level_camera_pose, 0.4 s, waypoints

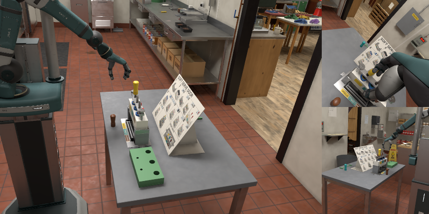R -179 559 1298, 1 100 0, 93 -1 36, 49, tips 15 15 124, 21 79 125, 4 80 125. Base. Camera 1714, 4 49 87, 100 -7 0
R455640574501600500593499536049t500500500i500500500m500500500 B500500500

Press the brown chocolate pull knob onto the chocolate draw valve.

R448668573500600500593500538050
